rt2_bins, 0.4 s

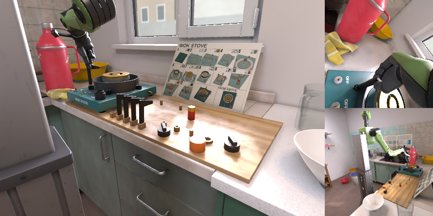R 519 -407 976, -7 -17 -98, 90 -44 2, 3, tips 15 38 124, 24 55 125, 6 57 125, -10 43 56. Base. Camera -401 -90 1097, 72 -59 -35, -64 -77 -2

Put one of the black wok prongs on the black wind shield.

0 127 128 126 128 128 126 255 128 128 128 128 128 128 128 128 128 128 128 128 128 128 128
